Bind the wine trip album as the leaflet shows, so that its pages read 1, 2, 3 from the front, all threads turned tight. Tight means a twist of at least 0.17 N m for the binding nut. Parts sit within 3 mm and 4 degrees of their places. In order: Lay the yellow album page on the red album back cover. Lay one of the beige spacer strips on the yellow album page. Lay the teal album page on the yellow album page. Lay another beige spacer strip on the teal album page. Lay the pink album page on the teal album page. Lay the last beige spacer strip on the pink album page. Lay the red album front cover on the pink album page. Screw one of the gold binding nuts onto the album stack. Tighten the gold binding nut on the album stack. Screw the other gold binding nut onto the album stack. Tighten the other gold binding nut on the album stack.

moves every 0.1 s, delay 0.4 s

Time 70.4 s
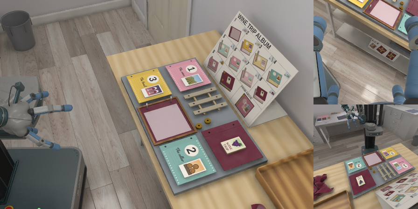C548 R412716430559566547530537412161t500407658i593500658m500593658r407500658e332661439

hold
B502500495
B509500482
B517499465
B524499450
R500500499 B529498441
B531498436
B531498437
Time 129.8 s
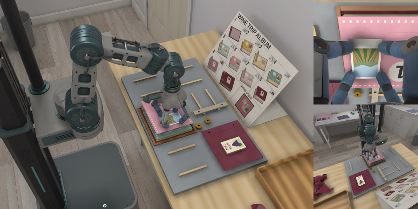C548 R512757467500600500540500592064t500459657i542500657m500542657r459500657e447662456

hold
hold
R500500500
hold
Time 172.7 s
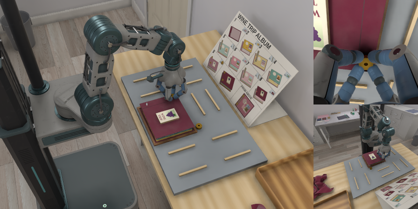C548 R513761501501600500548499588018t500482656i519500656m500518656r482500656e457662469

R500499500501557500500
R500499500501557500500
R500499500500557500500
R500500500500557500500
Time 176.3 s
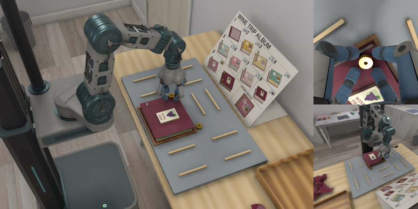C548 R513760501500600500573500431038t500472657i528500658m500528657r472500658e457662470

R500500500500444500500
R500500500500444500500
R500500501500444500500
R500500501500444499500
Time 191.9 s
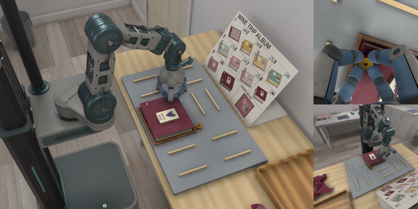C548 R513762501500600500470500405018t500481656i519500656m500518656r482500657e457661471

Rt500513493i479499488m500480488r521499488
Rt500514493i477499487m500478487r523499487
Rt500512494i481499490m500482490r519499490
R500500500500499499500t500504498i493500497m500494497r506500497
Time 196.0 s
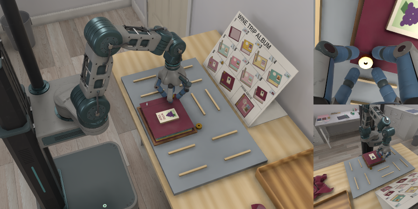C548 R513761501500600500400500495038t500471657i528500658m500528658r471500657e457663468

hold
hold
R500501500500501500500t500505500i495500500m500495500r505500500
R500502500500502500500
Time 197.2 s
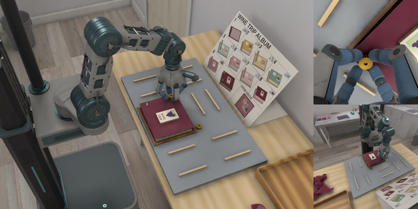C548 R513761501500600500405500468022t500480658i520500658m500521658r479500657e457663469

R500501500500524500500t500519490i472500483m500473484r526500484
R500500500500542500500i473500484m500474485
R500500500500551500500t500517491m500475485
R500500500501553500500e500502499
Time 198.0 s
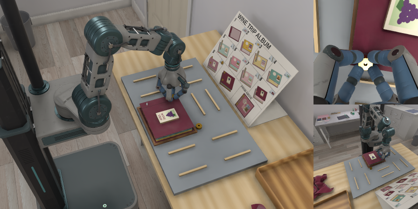C548 R513762501500600500409500541018t500482657i518500657m500518657r481500657e457663469

R500500500500553500500
R500500500500553500500
R500500500501553500500
R500500500501553500500
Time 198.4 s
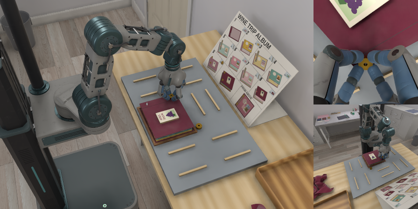C548 R513762501500600500464500593018t500482657i517500657m500518657r481500657e457663469

R500499500500553500500e500501498
R500499500500552500500
R500500500500544500500
R500500500500534500500
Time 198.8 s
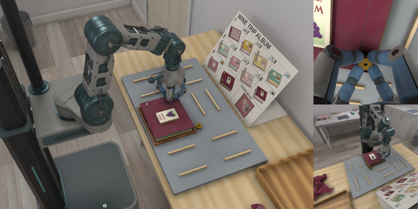C548 R513762501500600500540499592018t500482657i518500657m500518657r481500657e457662470

R500499499500529500500
R500499499501529500500
R500500500500529500500
R500500500500529500500
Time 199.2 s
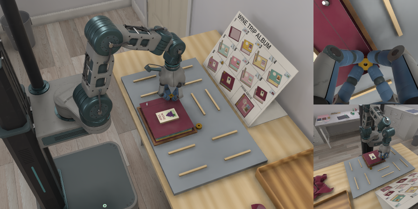C548 R513762501500600500587500549018t500482657i518500657m500518657r481500657e457662469

R500499500500529500500
R500499500500528500500
R500500500500528500500
R500499499500529500500
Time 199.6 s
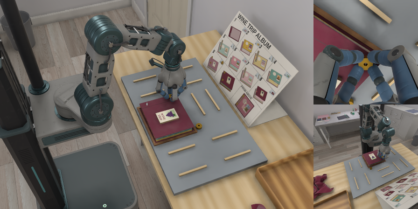C548 R513762501500600500600500509018t500482657i518500657m500518657r481500657e458662470

R500499499500529500500
R500500500500529500500
R500500500500529500500
R500499500500529500500
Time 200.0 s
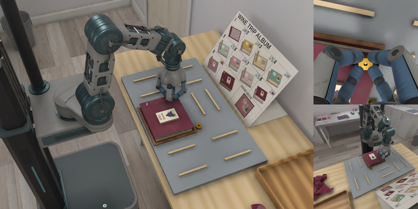C548 R513762501500600500594500467018t500482657i518500657m500518657r481500657e457662470

R499499500500529500500
R499499500500529500500e500502498
R500499500500529500500
R500499499500528500500
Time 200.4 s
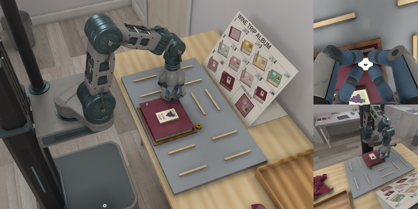C548 R513762501500600500573500431018t500482657i518500657m500518657r481500657e457661470

R499500500500521500500
R499500500500514500500
R500499499500511501500
R500499500500511501500
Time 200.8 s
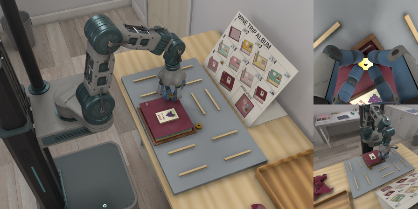C548 R513762501501600500539500408018t500482657i518500657m500518657r481500657e457662470

R500500500500498500500
hold
hold
hold
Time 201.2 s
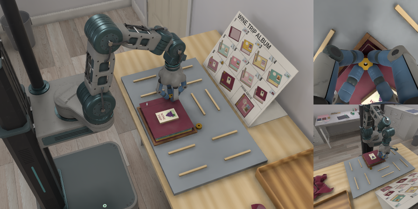C548 R513762501500600500522500403018t500482657i518500657m500518657r481500657e457662470

hold
Rt500512494i481499490m500482490r518499490
Rt500503499i494500498m500495498r505500498
Rt500499500i501500500m500501500r499500500
Rt500497500i504500500m500503500r497500500
Rt500495500i507500500m500505500r495500500
Rt500491500i510500500m500509500r491500500
Ri510500500r493500500
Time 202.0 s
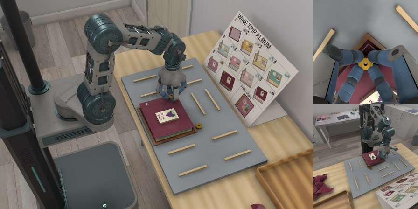C548 R513762501501600500528500404020t500481657i519500658m500519657r480500657e457662470

Rt500496500i508500499r496500500
Ri503500500m500504500
Ri499500500
hold
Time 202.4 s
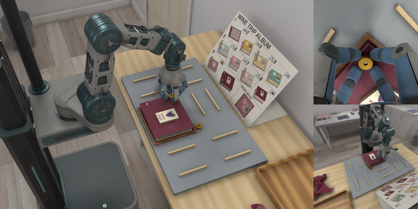C548 R513762501500600500528500404036t500472657i527500658m500527657r473500657e457662470

Rm500500501
R500499500i499500500m500499500
R500495500
R500492500501500498500m500499500
R500487500503498493500
R500484498506497488500
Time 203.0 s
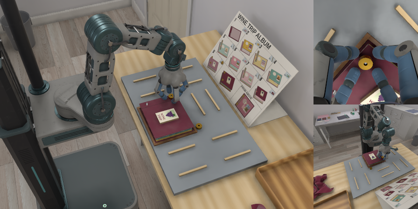C548 R513762501500600500528500404040t500471657i529500657m500530657r472500657e457662470

R502482494507495484500
R505483490507492481500
R511486486505490479500
R515490482502489479500
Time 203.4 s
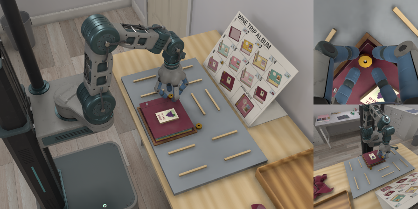C548 R513758501507600503530501404039t500471657i529500657m500529657r472500657e450660466

R518494480498489480500
R519496479496489482500
R519496479493489485500
R519497478491490488500
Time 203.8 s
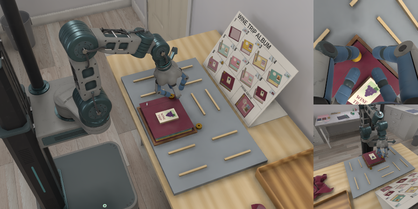C548 R517751496533593515541500409039t500471657i529500657m500529657r472500657e436660457

R520498479490490492500
R521498479488490497500
R521498479487490502500
R521499480488490505500
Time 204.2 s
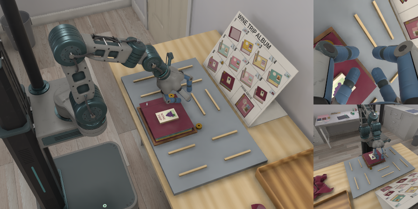C548 R526749488553584516554482418039t500471657i529500657m500529657r472500657e433660455

R521501480488490509500
R520504482489489513500
R517508485491489517500
R514510488492489519500
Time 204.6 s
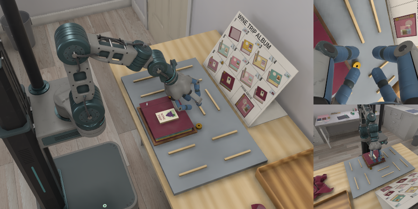C548 R535748479553584509565467431039t500471657i529500657m500529657r472500657e440660457

R510511492494490520500
R506511496496492520500
R504509498498494519500
R502506500499496515500
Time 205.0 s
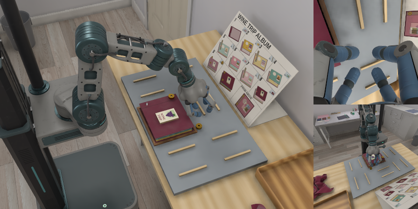C548 R542751471533594503581474448038t500472657i529500657m500529657r472500657e457662460

R501503501499499509500
hold
hold
hold
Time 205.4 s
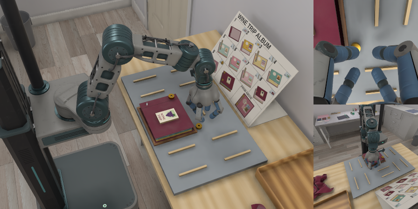C548 R544755469505600501591496459038t500472657i529500657m500529657r472500657e474668464

R500501501499499501500t500505500i496500500m500495500r504500500
R499501503499499504500
R499502505498499507500t500505500i495500500m500495500
R499503506497498508500t500505500i495500500m500495500r504500500
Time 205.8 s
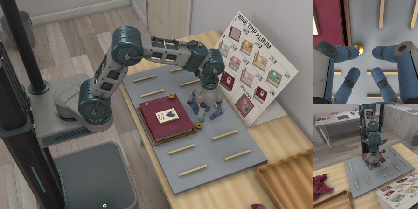C548 R544755470500600500591500459038t500472657i529500657m500529657r472500657e476669464

R499504507496498510500t500505500i495500500m500495500r504500500
R498505508496497512500t500505500i495500500m500495500r504500500
R498506509495497514500t500505500i495500500m500495500r504500500
R499506509495497514500t500505500i495500500m500495500r504500500
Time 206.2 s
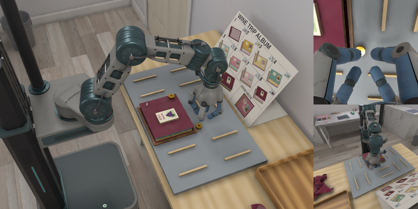C548 R543756471491600497592507461027t500477657i524500657m500523658r476500657e480670467

R499506508496497512500t500505500i495500500m500495500r504500500
R497505506497498508500t500505500i495500500m500495500r504500500
R494509505497499506500t500505500i495500500m500495500r504500500e518505532
R489517503496499505500t500505500i495500500m500495500r504500500e507500517
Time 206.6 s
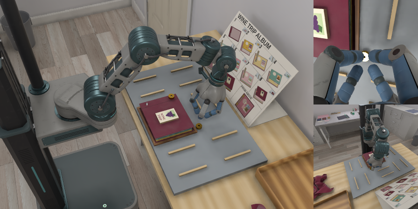C548 R542758474473596490591522464015t500484657i518500657m500517658r481500657e492677476

R488523502497499504500t500505500i495500500m500495500r504500500e500496505
R490520499t500505500i494500500m500494500r504500501e497495497
R494514499i493500499m500494499r505500500
R496510498500500500500r506500500
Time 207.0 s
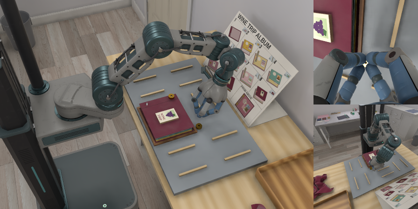C548 R540762476464592487589530465004t500489658i513500658m500512658r485500657e499680488

R498506497r508500499
R501503494t500506497i492500496m500493497r506500497
R503502490i491500496m500491496r507500496
R505502488i492500496m500492496r506500496
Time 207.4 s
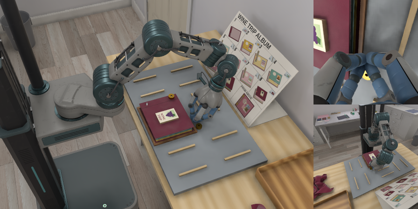C548 R537769476462591485588531465001t500491659i512500660m500510659r487500659e498679487

R505501489t500506497i491500496m500492496r507500496
R505501490
R505501490
R505501490i492500495
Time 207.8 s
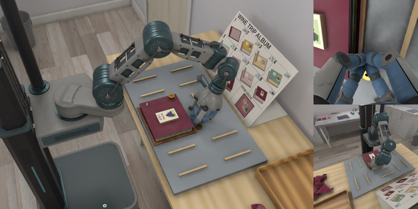C548 R538769473462591486588531465000t500491659i511500659m500510659r487500659e500680485

R503501493
R500501499t500505496
R499501502i492500496m500492496
Rt500505497
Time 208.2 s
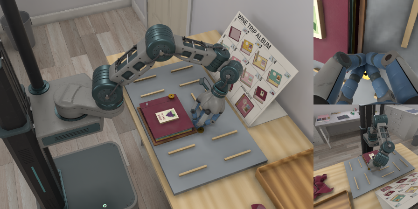C548 R540769469462591486588531465000t500491659i511500659m500510659r488500659e502682484

hold
Rt500505498m500493496
Ri493500496
R500497501t500503498i495500497m500495497r505500497
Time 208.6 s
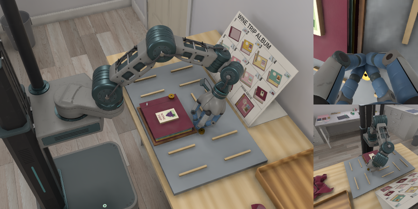C548 R540769469462591485588531465000t500491658i512500659m500509659r488500659e501682484

R500490500t500493499i504500498m500505498r496500498
R501484498501499499500t500482500i515500499m500516499r487500499
R501483495502499496500t500481499i519500499m500520499r484500499
R501485492502499492500t500485500i515500500m500516500
R501489491504499488500
R502492491506499485500t500498500i502500500m500503500
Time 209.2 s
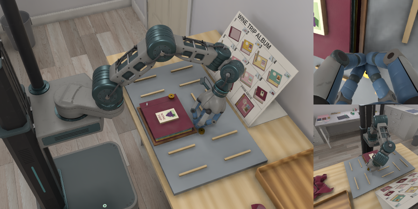C548 R540765468463592486589531466011t500484658i516500657m500514658r484500657e501681484

R502494490507498484500e465479477
R502495490507498485500t500501500i499500500
R502496491506499487500m500499500
R502497493505499490500t500501500
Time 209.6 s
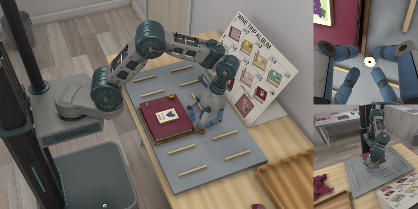C548 R541761465478597490593518469041t500470658i530500657m500529658r471500657e490672478

R501497495504499493500
R500498497502500496500t500501500i499500500r501500500
hold
hold
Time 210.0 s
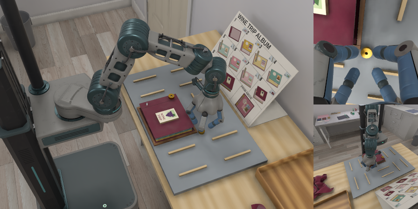C548 R543759462496600498596503472040t500471658i530500657m500529658r471500657e479666471

hold
hold
R500501500500503500500t500502499i498500499m500497499r502500499
R500503500500507500500t500508497i489500496m500489496r510500496
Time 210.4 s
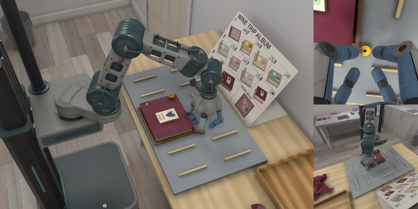C548 R543759461500600500596500472039t500471658i529500657m500529658r472500657e477666470

R500505500500511501500t500503499i496500499m500496499r503500499
R500506500500514502500t500507497i488500495m500488495r511500495
R500507500500517502500t500498502i503500502m500503502r498500502
R500507500500518502500t500502499i496500498m500495498r504500499
R500508501500519502500t500495502i506500503m500506503r493500503
